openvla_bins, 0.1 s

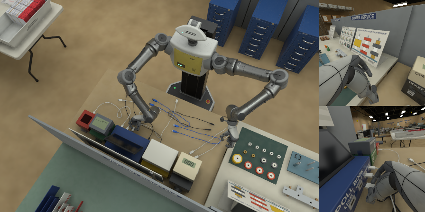R -199 180 1924, -27 85 46, -88 -41 25, 2, tips 18 39 122, 19 66 123, 7 48 68, -11 47 60. L 429 247 1647, -40 63 67, -55 -75 38, 15, tips 16 -29 122, 18 -73 124, 7 -47 80, -11 -44 71. Base. Camera 1838, -5 -43 -90

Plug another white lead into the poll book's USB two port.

128 128 128 127 127 127 0 128 128 128 128 128 128 128 128 128 128 128 128 128 128 128 128 128 128 37 128 128 128 128 128 128 128 128 128 128 128 128 128 128 128
